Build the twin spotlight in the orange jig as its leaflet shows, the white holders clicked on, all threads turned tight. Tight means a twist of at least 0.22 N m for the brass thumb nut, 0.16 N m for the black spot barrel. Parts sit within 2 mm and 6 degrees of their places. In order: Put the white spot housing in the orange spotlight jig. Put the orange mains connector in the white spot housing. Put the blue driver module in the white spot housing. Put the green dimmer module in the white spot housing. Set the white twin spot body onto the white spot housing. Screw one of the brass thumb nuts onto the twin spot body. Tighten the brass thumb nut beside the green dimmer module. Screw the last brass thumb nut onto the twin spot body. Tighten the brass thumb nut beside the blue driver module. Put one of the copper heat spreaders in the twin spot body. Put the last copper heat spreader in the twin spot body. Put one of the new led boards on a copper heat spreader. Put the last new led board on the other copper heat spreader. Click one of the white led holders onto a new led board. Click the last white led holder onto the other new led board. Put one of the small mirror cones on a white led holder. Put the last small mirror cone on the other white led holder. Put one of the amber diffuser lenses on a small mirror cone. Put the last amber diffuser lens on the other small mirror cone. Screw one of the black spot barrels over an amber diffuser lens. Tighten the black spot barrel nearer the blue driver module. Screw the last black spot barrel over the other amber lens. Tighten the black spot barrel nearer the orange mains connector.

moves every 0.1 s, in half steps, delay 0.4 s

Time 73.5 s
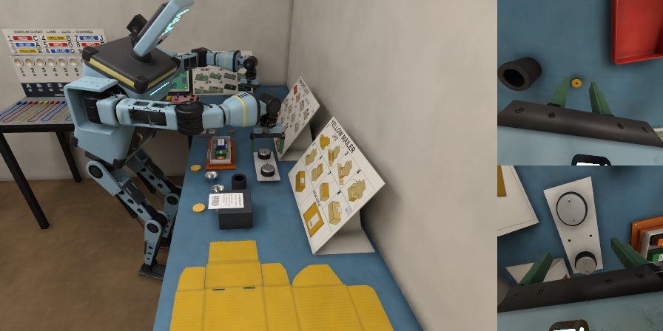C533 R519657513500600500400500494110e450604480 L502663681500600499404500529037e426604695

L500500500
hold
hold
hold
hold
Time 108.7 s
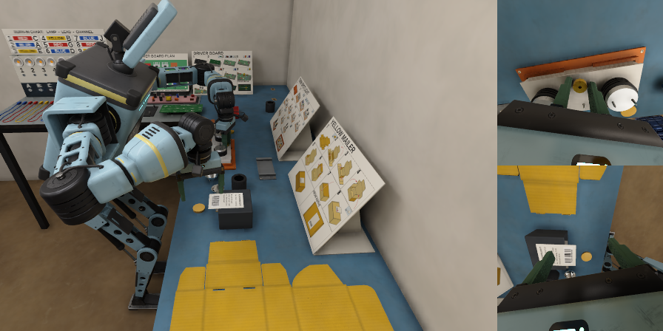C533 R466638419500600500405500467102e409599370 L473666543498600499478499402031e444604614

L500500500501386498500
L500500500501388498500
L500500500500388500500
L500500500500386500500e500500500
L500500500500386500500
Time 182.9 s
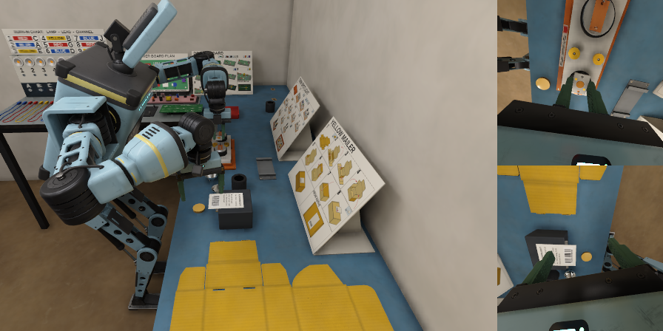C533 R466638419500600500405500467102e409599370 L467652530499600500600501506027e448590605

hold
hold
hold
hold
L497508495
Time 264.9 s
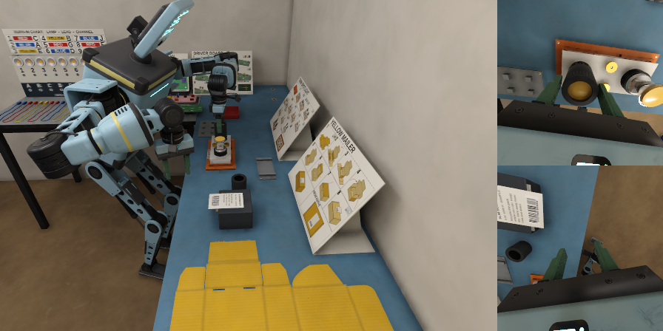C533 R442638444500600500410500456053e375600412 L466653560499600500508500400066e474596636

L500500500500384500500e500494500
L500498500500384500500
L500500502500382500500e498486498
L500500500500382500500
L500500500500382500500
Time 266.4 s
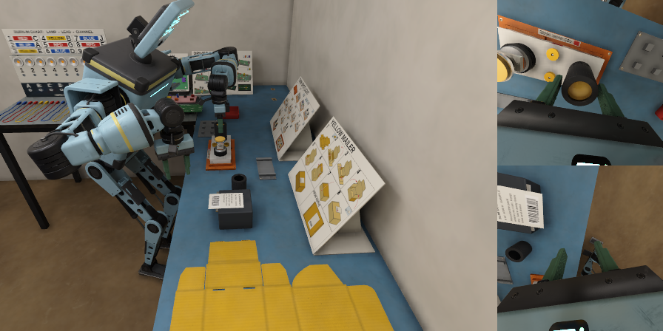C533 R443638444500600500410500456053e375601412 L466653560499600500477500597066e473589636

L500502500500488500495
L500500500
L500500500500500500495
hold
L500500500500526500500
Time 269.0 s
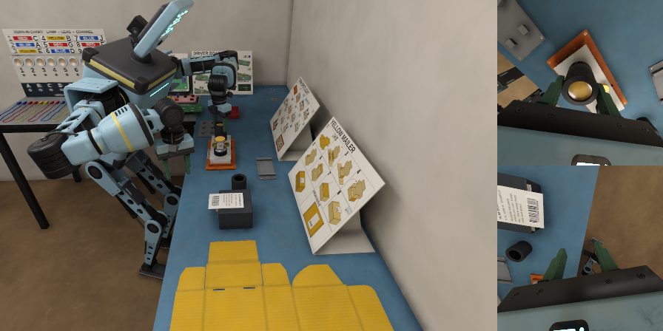C533 R443638444500600500410500456053e375600412 L466653560499600500563501423058e474594637

L500500500500618500500
L500500500500616500500
L500500500500618500500
L500500500500618500500e500500500
L500500500500592500500
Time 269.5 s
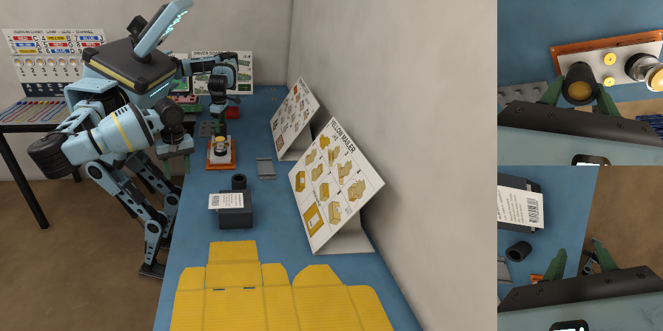C533 R443638444500600500410500456053e375600412 L466653560499600500460500408058e474596637

L500500500500546500500
hold
hold
L500500500500500500510
L500500500500500500507
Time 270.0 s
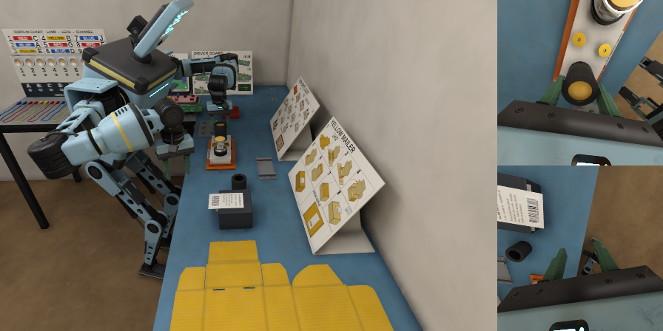C533 R443638444500600500410500456053e375600412 L466653560499600500401499487058e474597637

hold
hold
L500500500500492500500
L500500500500456500500
L500500500500418500500
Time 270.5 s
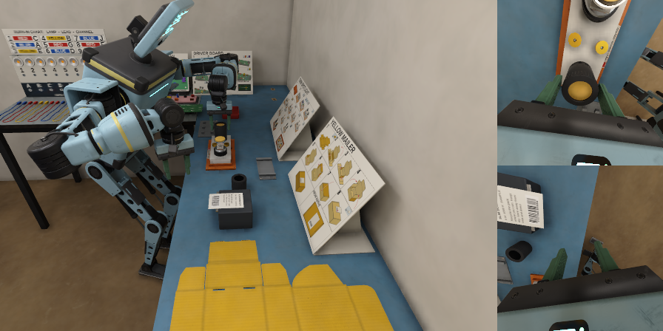C533 R443638444500600500410500456053e375600412 L466653560499600500400499492065e474597637

L500500500500400500500e500494500
L500500500500396500500
L500500500500396500500
L500500500500396500500e500494502
L500500500500396500500
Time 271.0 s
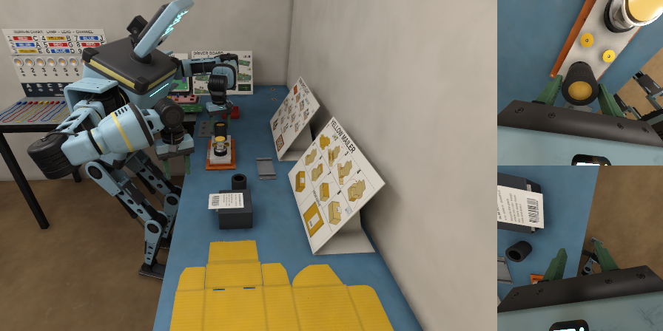C533 R443638444500600500410500456053e375600412 L466653560499600500412499453065e474598637

L500500500500396500500
L500500500500396500500e500494500
L500500500500394500500
L500498500500396500500
L500498500498396500500e498492504
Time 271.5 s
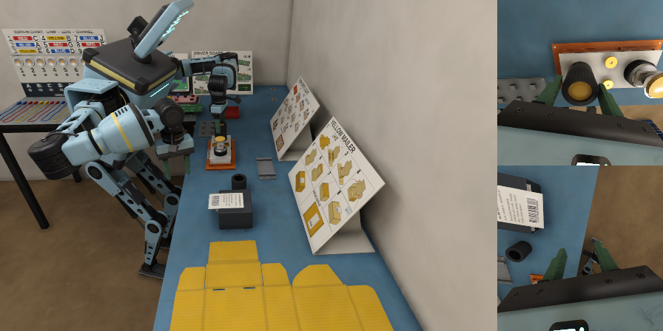C533 R443638444500600500410500456053e375601412 L466653560499600500490500401065e474596637

L500500500498394500500
L500500500500396500500
L500502500500396500500e500494500
L500500500500402500495
L500500500500440500500
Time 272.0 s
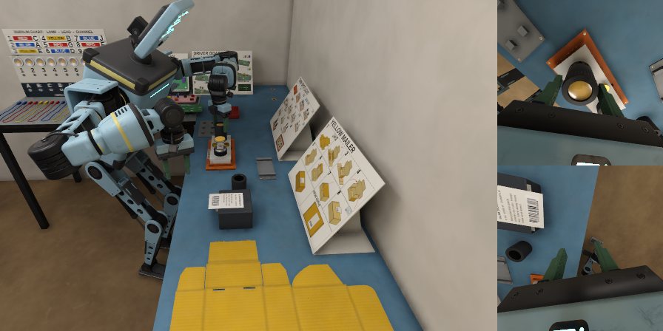C533 R443638444500600500410500456053e375601412 L466653560499600500577501436065e474595637

L500500500500478500495
L500500500500496500495
hold
hold
L500500500500510500495
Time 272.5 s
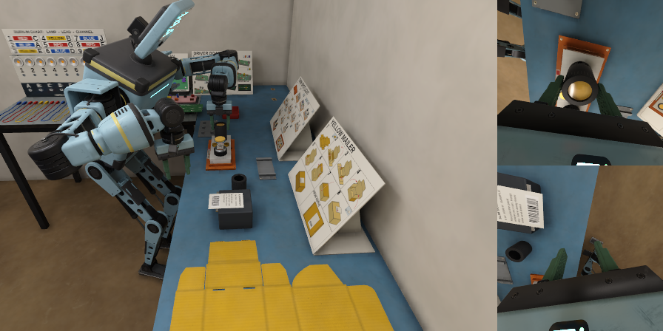C533 R443638444500600500410500456053e375601412 L466653560499600500600501506059e474593637

L500500500500548500500
L500500500500590500500e500502500
L500500500500610500500
L500500500500612500500
L500500500500612500500e500504498
L500500500500612500500
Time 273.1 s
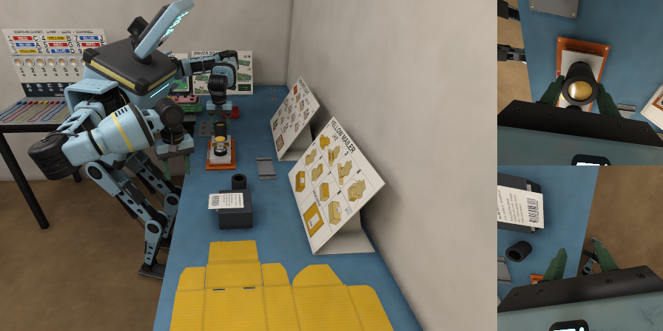C533 R443638444500600500410500456053e375601412 L466653560499600500600501492058e474594637

L500500500500614500500
L500500500500614500500
L500500500500614500500e500500500
L500500500500608500500
L500500500500568500500
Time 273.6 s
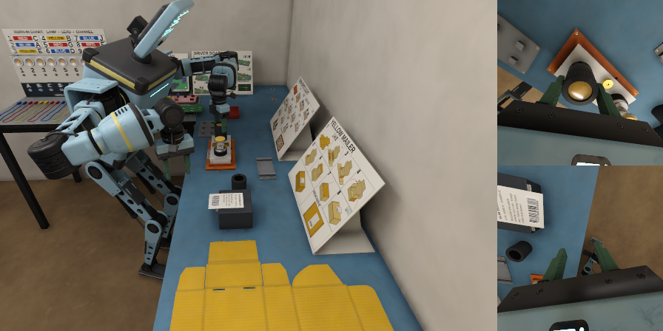C533 R443638444500600500410500456053e375601412 L466653560499600500544500410058e474595637

hold
L498500500500506500505
hold
hold
hold
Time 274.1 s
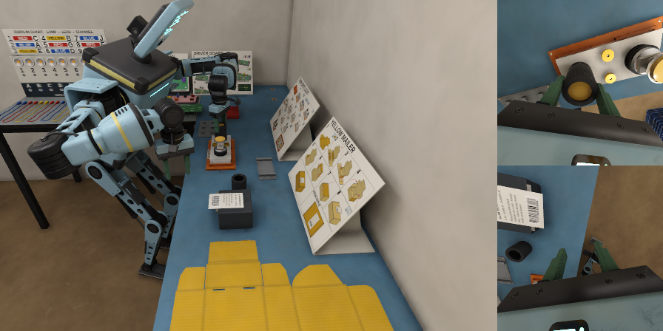C533 R443638444500600500410500456053e375601412 L466653560499600500456500410057e474596637

L498500500500502500512
hold
hold
hold
hold
hold
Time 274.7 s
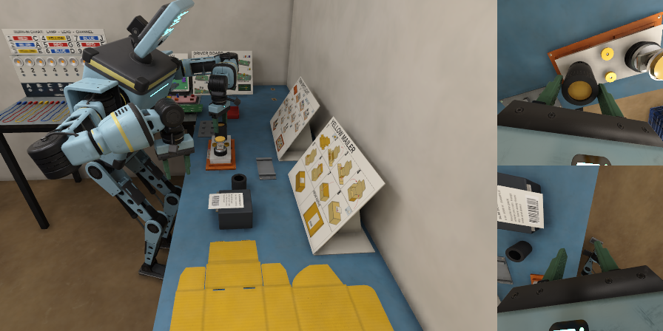C533 R443638444500600500410500456053e375601412 L465653560499600500454500411069e474596637

R520508514500488500520 L500476500
R544518528500476500500 L500454502
R570530544500462500500 L504448514500498500500
R590538558500452500500 L506454532500496500500
R602542566500446500500 L512468564500490500500
R604542568500444500500 L518486598500486500500e466496596
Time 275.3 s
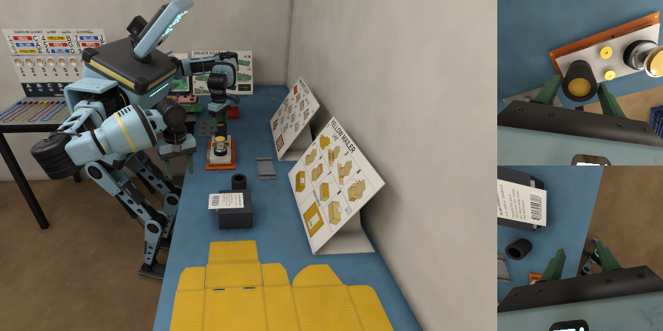C533 R445639446500600500413500450065e377601412 L465650560499600500454500411069e474595637

R602542570500444500500e606514552 L520496616500482500500e450502616
R600542568500446498500 L520496622500482500500e440506614
R594536558500452496500 L520494622500482500500e430510610
R578538550500458500500 L520498624502480500500e424516602
R554522534500470498500 L520494624502480500500e418512592
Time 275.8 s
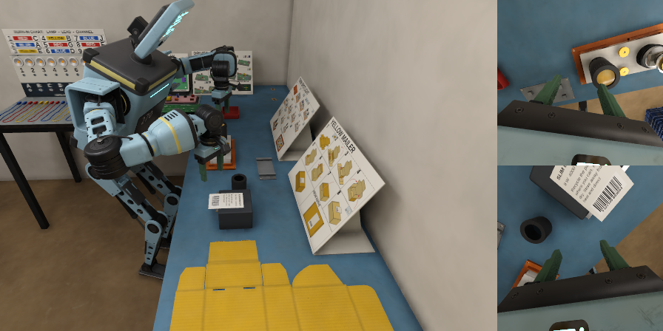C533 R471650462499600500445500417073e404606420 L469642576499600500461500408069e469591650

R528514518500484498500 L520494624500482500500e414514580
R512504504500494498500 L520494622500482500500e414514570
L520494620502480498500
L518496610502482500500
L516496592502486500500
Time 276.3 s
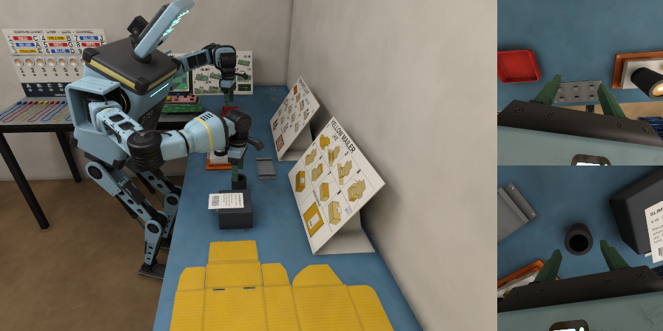C533 R491658476499600500479500402073e425609435 L474640610499600500478499402069e449594679

L510498560502492500500
L506498532
L504500512500498500500
hold
hold
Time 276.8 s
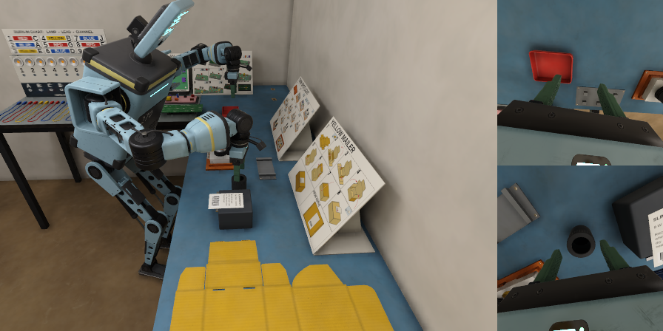C533 R491658476500600500481500402073e426609436 L479639638500600500493500400069e429598694

hold
hold
hold
L500500498
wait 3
R498516500500500500496
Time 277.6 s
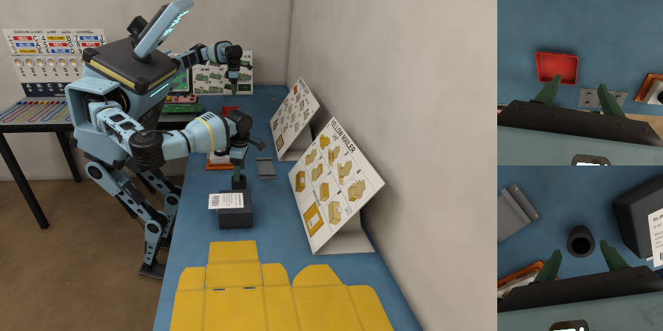C533 R491658476500600500481500402073e426609436 L479639640500600500495500400069e426598695

R498534500
R500544500502500500496
R502540500502500498496
R500530500
R498518500
hold
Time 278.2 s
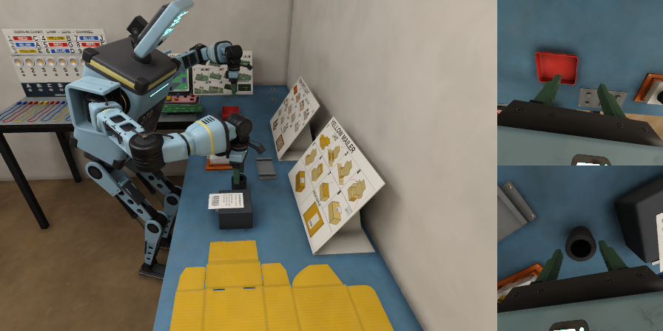C533 R491663476500600500481500402066e426611436 L479639640500600500495500400069e426598695

hold
hold
R500500500500500500496
hold
R500500500500500500496
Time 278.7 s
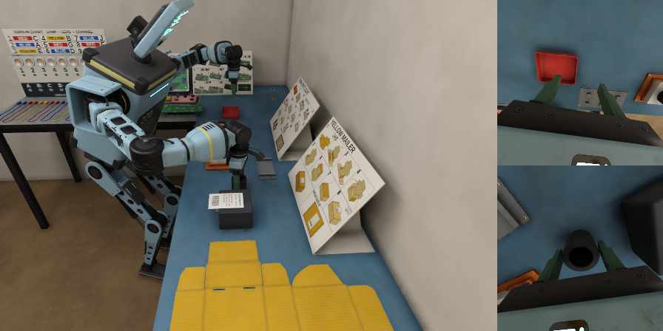C533 R491669476501600501481501402065e425614435 L479639640500600500495500400069e426598695

R500500500500500500496
R500500500500500500496
hold
R500500500500500500496
hold
hold
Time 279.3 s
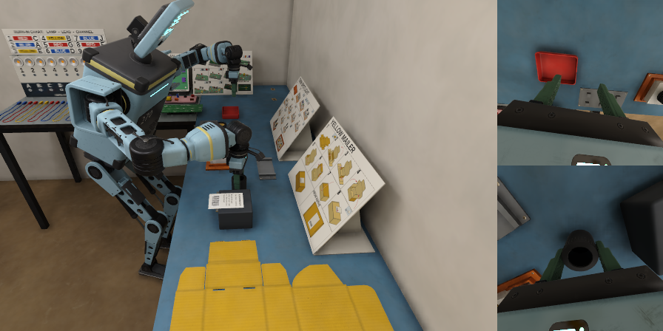C533 R491669476501600501481501402057e425614435 L479639640500600500495500400069e426598695

R500476506500498500500
R496448514500492500500
R490420536500480500500
R482406560500468502500
R476408582500456502500
R470420594500450500500 L500500500
R466434604500446500500
R464444610500442500500e538462548
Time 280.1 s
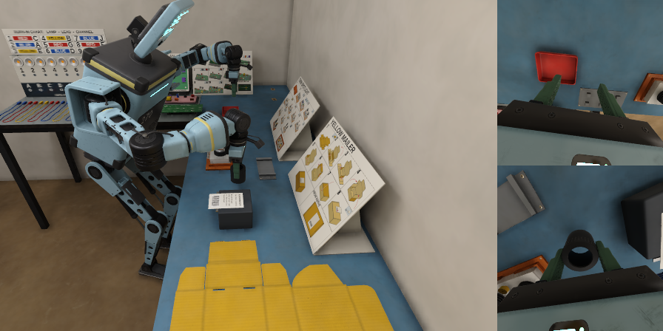C533 R490656481501600501491501400057e426610436 L479639640500600500495500400069e426598695

R464460616500438500500e538450556
R464472618500436500500e540458566
R466486606500442502500
R470500588502454502500
R482508554502472500500
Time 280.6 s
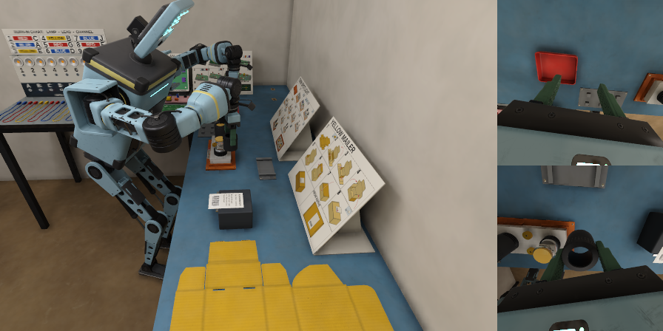C533 R481637508500600500540500408057e435600446 L479639640500600500495500400069e426598695

R492514524500486500500
R498510506
hold
hold
hold
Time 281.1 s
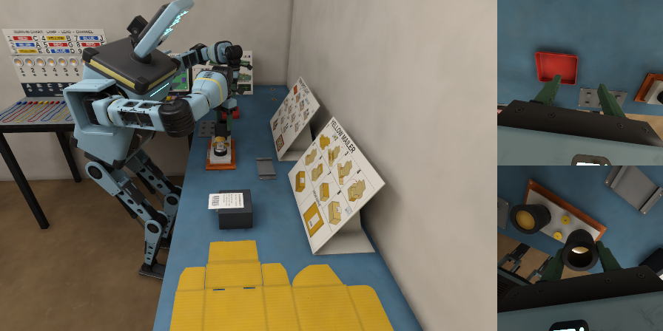C533 R473636531500600500574500432057e444595461 L479639640500600500495500400069e426598695

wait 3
R488504490
R478506480
R478506478
R486506484
R494510494
R498518500
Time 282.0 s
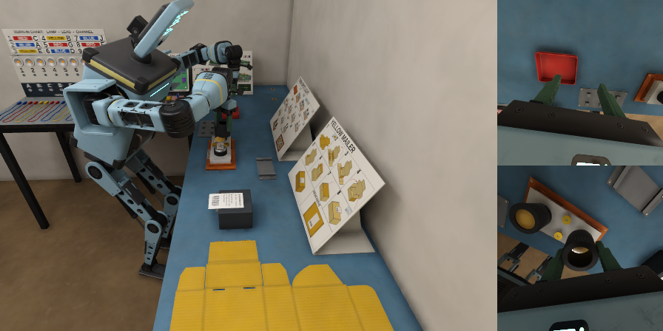C533 R472637530500600500575500433057e444596460 L479639640500600500495500400069e426598695

R500524500
R500528498
R500530500
R500530502
R500528500
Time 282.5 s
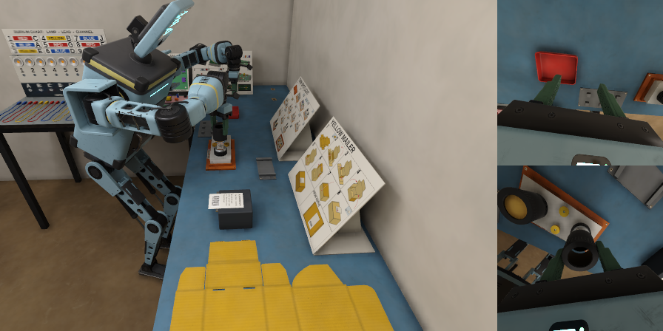C533 R469640527500600500574500433057e442598456 L479639640500600500495500400069e426598695

R498524500
R500516500
R500510500
R500506500
hold
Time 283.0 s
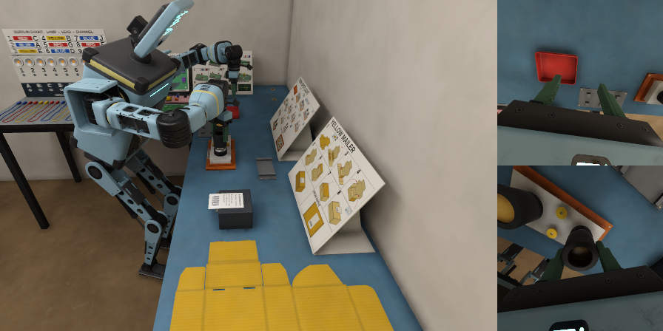C533 R469648527500600500574500433057e442603456 L479639640500600500495500400069e426598695

hold
R500502502502546500500
R500502502502594500500e500496500
R500502502502614500500
R500502502502616500500
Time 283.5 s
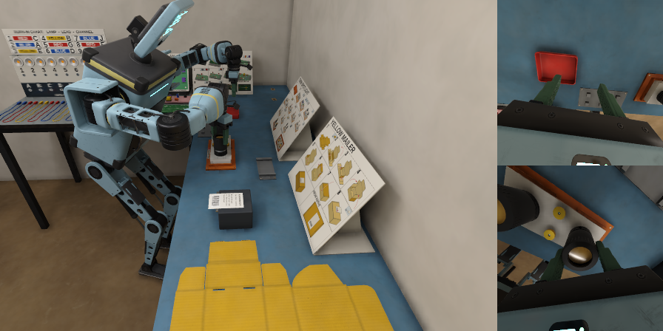C533 R469651527500600500574500433057e442604456 L479639640500600500495500400069e426598695

R500502502502614500500
R500502502502614500500
R502502502502616500500
R502502502502616500500e500496500
R502502502500614500500
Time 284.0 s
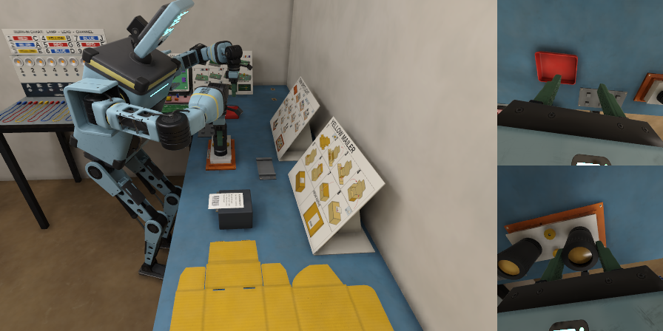C533 R469651527500600500497500400057e441603455 L479639640500600500495500400069e426598695

R502502502500616500500
R502502500500616498500
R500502500500616498500
R500502500500614500500
R500502500500616500500
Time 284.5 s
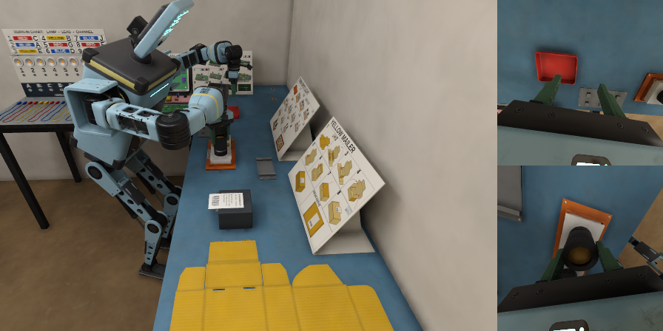C533 R469651527500600500411501453057e441603455 L479639640500600500495500400069e426598695

R500502500500614498500e500494500
R500502500500614500500
R500502500500614500500
R500502500500614500500
R500502500500616500500
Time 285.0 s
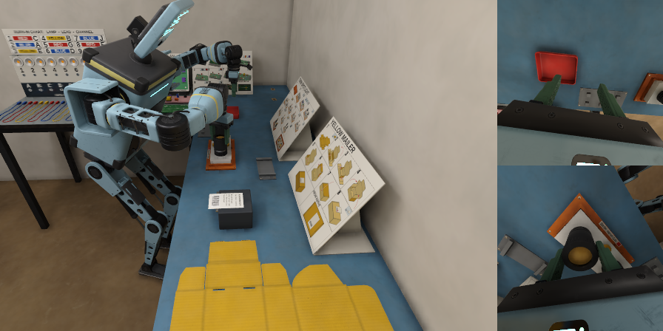C533 R469651527501600500417500556057e441604455 L479639640500600500495500400069e426598695

R498502500500616500500
R498502500500614500500e500496500
R498502500500614500500
R498502500500614500500
R498502500500614500500
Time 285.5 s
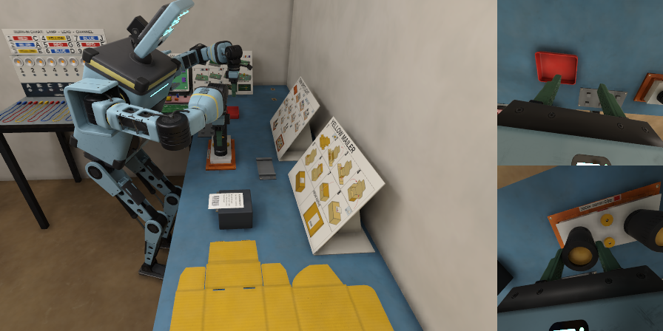C533 R469651527501600500509500600057e441604455 L479639640500600500495500400069e426598695

R498502502500614500500
R500502502500608500500
R500502502500568500500e500496500
hold
hold
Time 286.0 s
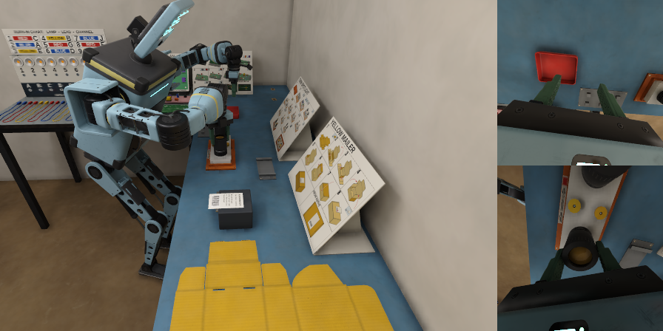C533 R469651527501600500591500541057e441604455 L479639640500600500495500400069e426598695

hold
R500502502500500500510
R500502502500500500508
hold
hold
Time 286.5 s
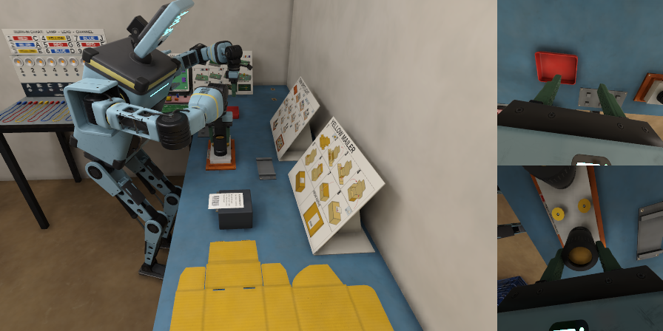C533 R469651527500600500600500501057e441603455 L479639640500600500495500400069e426598695

R500500498500472500500
R500500498500426500500
R500500500500394500500
R500500500500386500500
R500500498500384500500
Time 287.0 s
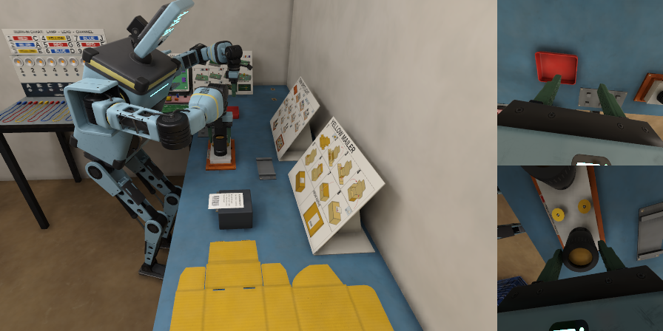C533 R469652527500600500600500503065e442603456 L479639640500600500495500400069e426598695

R500500498500382500500
R500498500500382500500
R502498500500382500500e500492500
R502500500500384500500
R502500500500382500500
